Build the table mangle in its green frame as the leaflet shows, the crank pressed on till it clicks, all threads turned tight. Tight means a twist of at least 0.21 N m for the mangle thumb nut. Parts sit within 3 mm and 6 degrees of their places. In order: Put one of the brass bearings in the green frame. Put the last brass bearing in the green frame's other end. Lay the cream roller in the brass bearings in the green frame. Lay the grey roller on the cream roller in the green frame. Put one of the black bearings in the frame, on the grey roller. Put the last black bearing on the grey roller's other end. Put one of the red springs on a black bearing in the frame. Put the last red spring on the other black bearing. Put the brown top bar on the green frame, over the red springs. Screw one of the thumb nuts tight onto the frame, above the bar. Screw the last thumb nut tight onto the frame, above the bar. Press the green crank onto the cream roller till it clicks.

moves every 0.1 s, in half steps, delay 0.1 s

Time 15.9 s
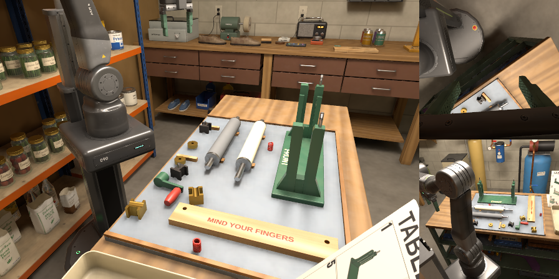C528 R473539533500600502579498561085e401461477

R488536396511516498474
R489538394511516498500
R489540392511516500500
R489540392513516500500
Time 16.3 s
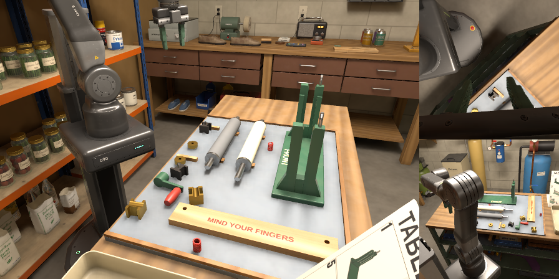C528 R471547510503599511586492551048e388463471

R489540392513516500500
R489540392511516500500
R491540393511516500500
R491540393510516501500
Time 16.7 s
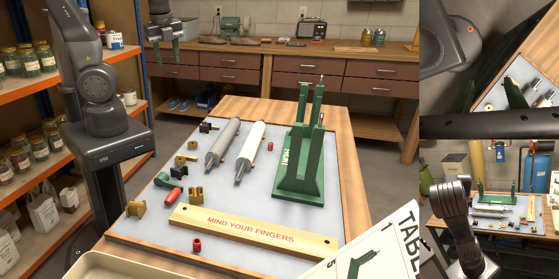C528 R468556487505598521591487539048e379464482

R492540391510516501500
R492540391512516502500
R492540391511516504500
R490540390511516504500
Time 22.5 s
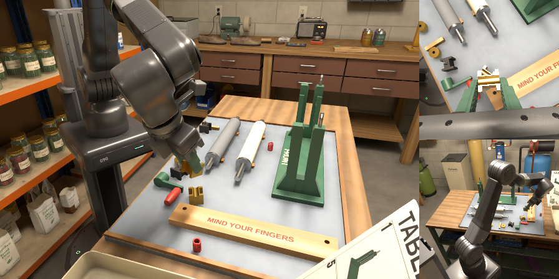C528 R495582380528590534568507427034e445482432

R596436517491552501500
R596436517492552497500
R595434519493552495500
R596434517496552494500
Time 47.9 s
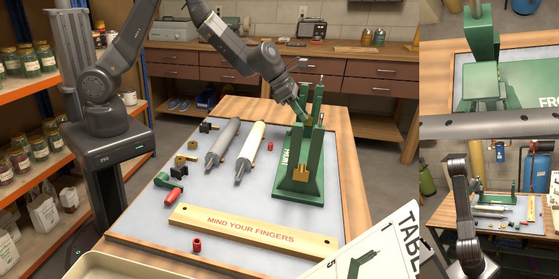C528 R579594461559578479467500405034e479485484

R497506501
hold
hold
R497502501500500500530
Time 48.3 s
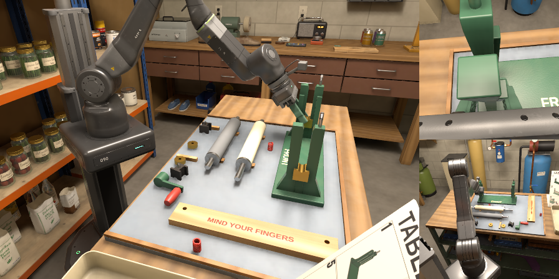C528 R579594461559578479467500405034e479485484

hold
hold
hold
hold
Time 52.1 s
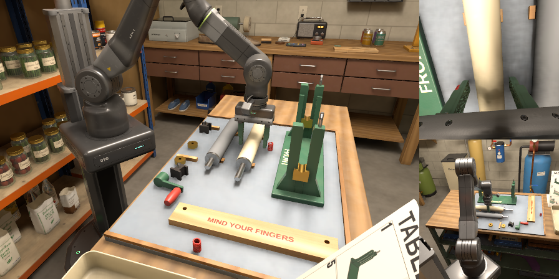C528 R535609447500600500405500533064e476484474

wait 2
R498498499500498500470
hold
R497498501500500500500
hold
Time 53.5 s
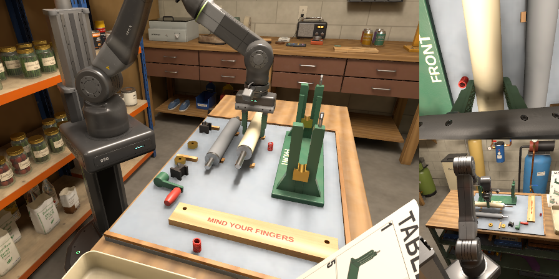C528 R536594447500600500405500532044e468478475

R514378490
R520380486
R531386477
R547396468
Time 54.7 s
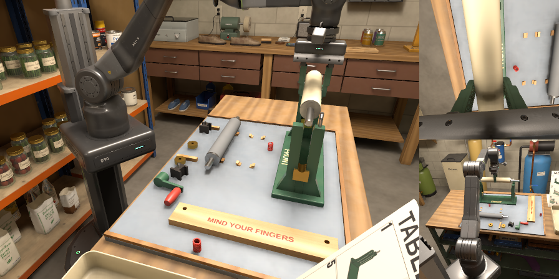C528 R568561425500600500406500533044e484492466

hold
R496492501500500500500
hold
R497500501
R497512503503500499500
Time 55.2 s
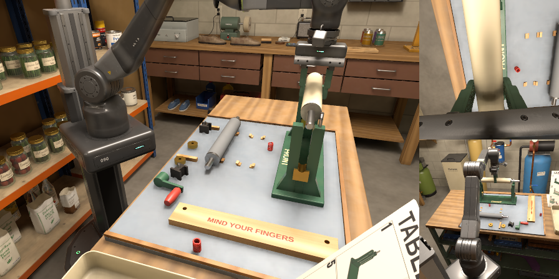C528 R568562425500600500406500533044e484493465

R496520505504498499500
R494522504503498499500
R497522503503500499500
R497524503
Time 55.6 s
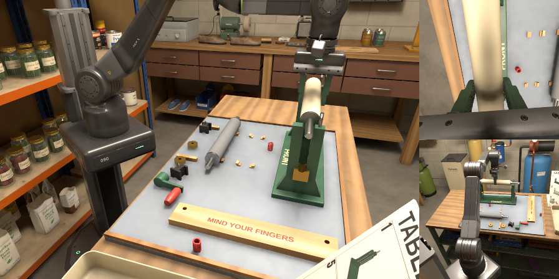C528 R568567426500600502405500532044e485493465

R496518499
R493506495
R494500494
R494508498
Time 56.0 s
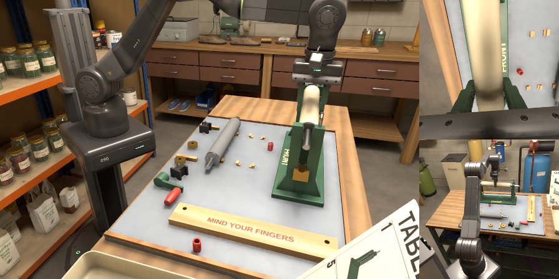C528 R568573425500600503405499532044e485494464

R496522501
R497534501
R499538504
R499540504
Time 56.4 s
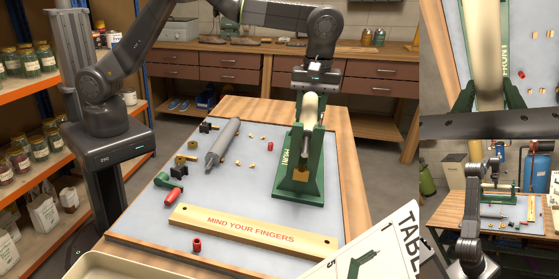C528 R567578425500600503405499532044e487496464

R497534503
R497526501
R496514499
R494502498
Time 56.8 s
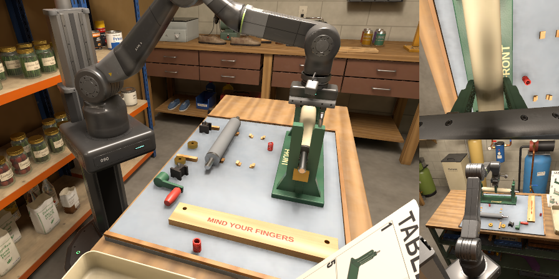C528 R568588425501600503405499532044e489498463

R495496496498500499500
R497500497494500500500
R496506499493500502500
R497510501
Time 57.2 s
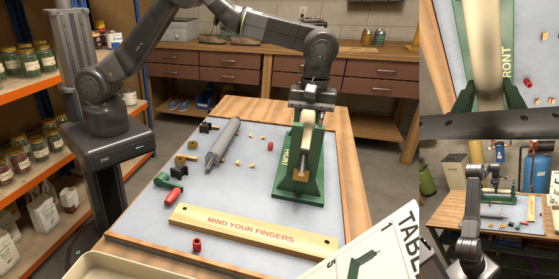C528 R567590425500600500405500532044e489499464

R497508503
R497504503
hold
R497496501
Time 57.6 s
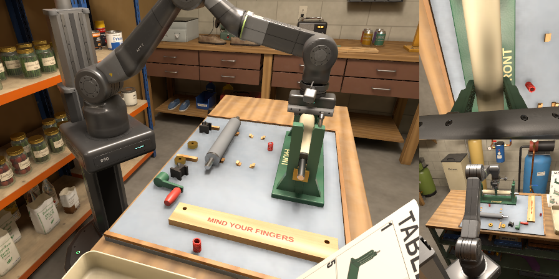C528 R567593425500600500405500532044e490500464

hold
hold
R497500501500500500520
hold
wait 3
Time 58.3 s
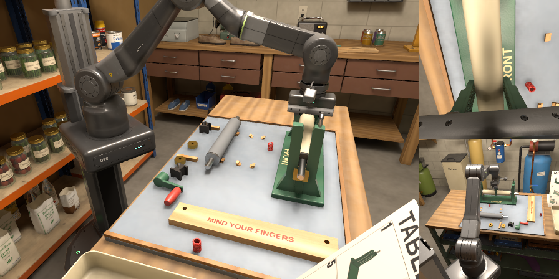C528 R567593425500600500405500532050e490500464

hold
R496486501
R496466501
R493442502
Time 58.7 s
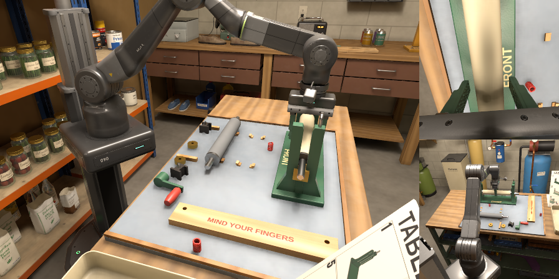C528 R567593426499600500405500532064e490500464

R485422507
R458428523
R419462543
R393492555
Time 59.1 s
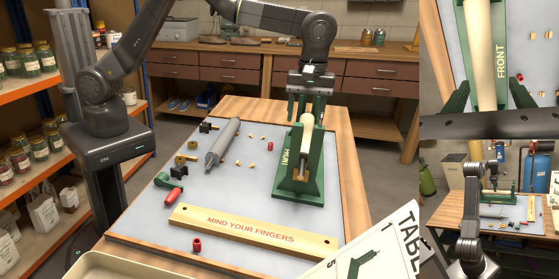C528 R563579428500600500405500532064e483492466

R387508560
R389516560
R390518559
R391518557
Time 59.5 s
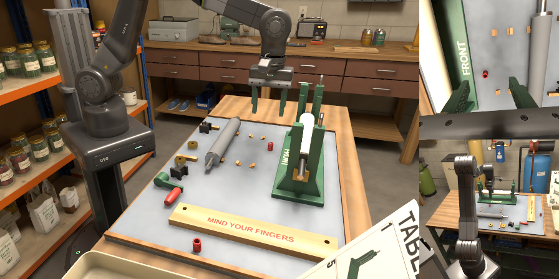C528 R537580442500600500405500532064e461474475

R393516555
R411512547
R435510532
R464506519
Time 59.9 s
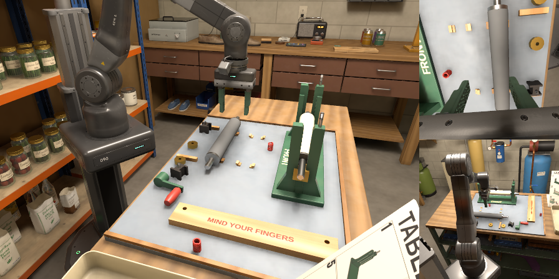C528 R517584453500600500405500532064e448467480

R485502507
hold
hold
hold
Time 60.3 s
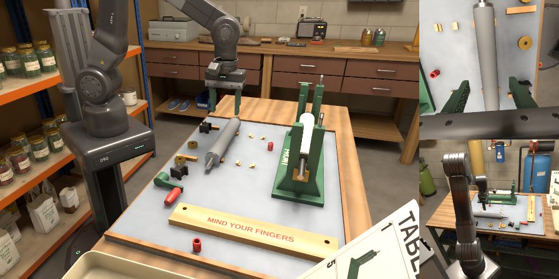C528 R514585455500600500405500532064e447467481

hold
R498516499
R498538499501502498500
R498560499
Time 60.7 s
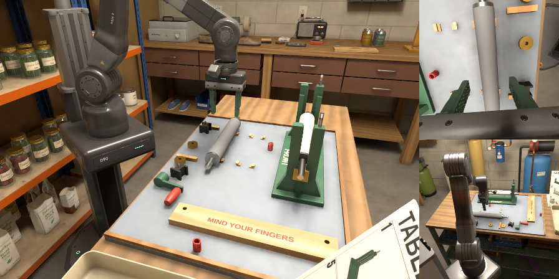C528 R514587454500600500405500532064e448467480

R499572497
R501574498
R498568499
R498552499
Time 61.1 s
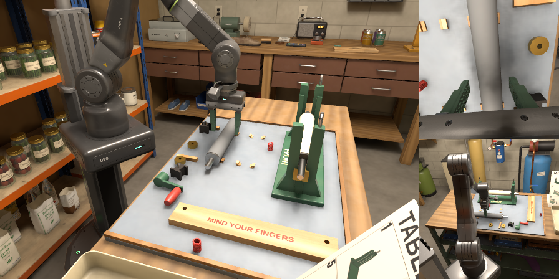C528 R514603454500600500406500533064e458472479

R498534499
R498516499
hold
hold
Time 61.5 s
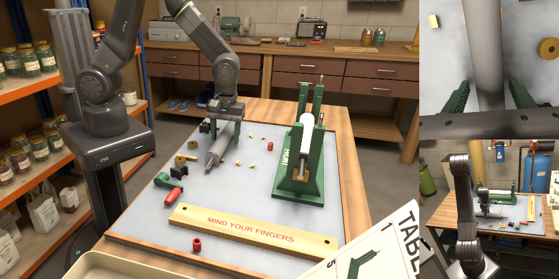C528 R514609454500600500406500533064e465476478

hold
R497498501500500500471
hold
hold
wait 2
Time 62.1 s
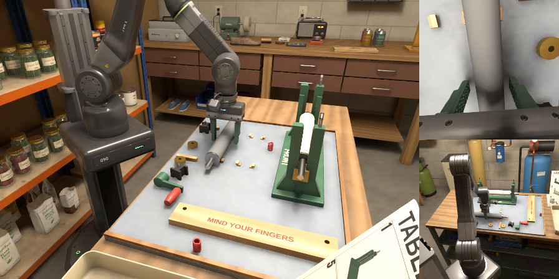C528 R514609454500600500406500533047e465476478

hold
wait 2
R498490499
R498472499
R503446497
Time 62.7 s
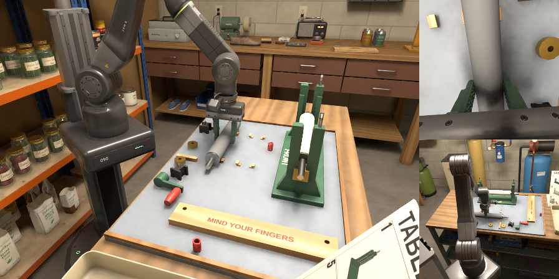C528 R514609454500600500406500533044e465476478

R511420493
R524400485
R542396477
R558404468
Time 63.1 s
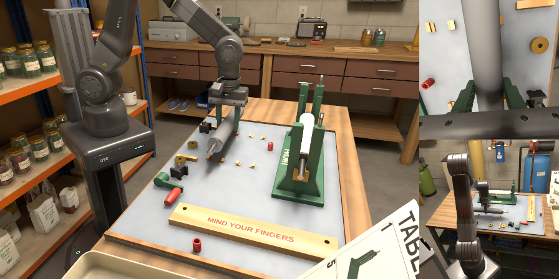C528 R517594453500600500406500533044e456471479

R569412461
R577420457
R579424456
R579426456
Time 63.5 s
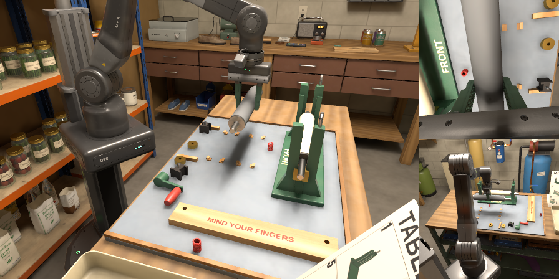C528 R532576445500600500406500533044e457472476

R579426456
R582430455
R584434454
R584454454
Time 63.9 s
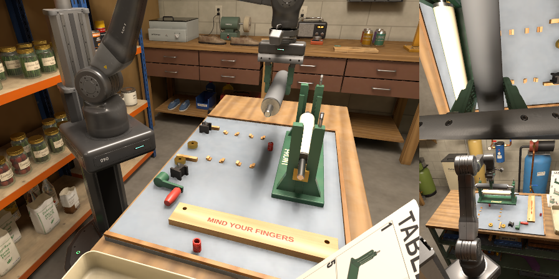C528 R552560433499600500406499533044e472481470

R579484456
R558510468
R527524484
R503520497
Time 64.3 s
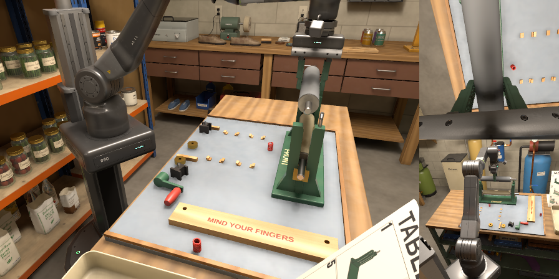C528 R568559425499600500406499533044e484493465

R496504501
hold
hold
hold
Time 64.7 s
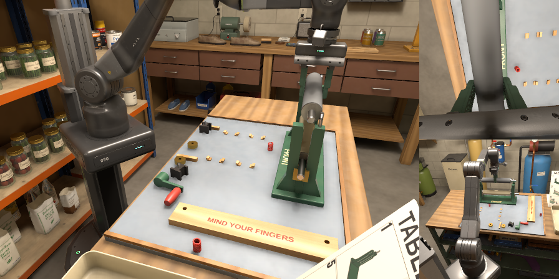C528 R568562425500600500406500533044e484493465

hold
hold
hold
R495492502
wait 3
R497506501503500499500
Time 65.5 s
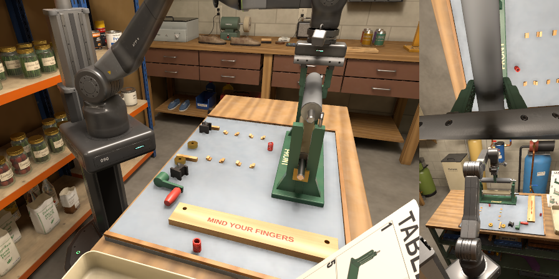C528 R568562425500600500406500533044e484493465

R497518503
R497524503504500499500
R497522503505500498500
R496524501
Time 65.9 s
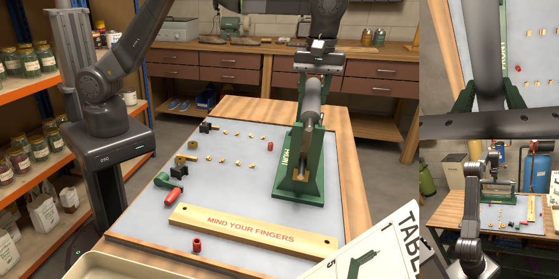C528 R568567426501600503406500533044e485493465

R496524501
R496512499
R496502494
R494504494
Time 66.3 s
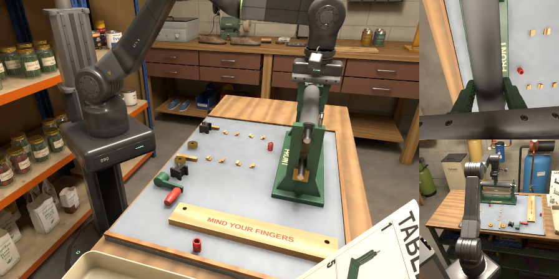C528 R568572425501600504406500533044e485494464

R494514498
R496524501497500501500
R497528501497500501500
R497522501496500501500
